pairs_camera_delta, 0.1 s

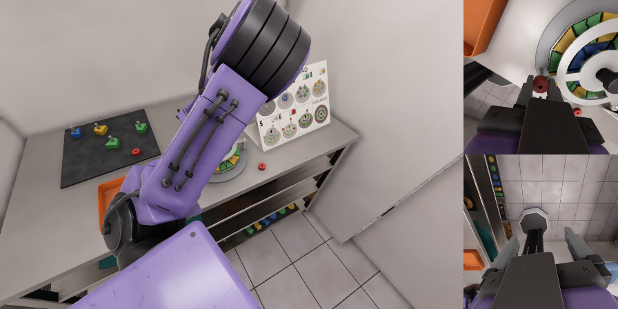R 371 167 178, 0 67 74, 62 59 -53, 94. L -102 39 685, 0 67 74, 57 -61 55, 30. Base. Head 52 48. Camera 628, 0 -67 -74

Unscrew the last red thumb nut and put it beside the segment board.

R: position x=+0 y=+1 z=+0 rotation rx=+0.1 ry=+0.0 rz=+0.1 | L: position x=+1 y=+0 z=-1 rotation rx=+0.0 ry=-24.7 rz=-27.5 grip=-30 | base forward=+0 left=+0 turn_left=+0.0
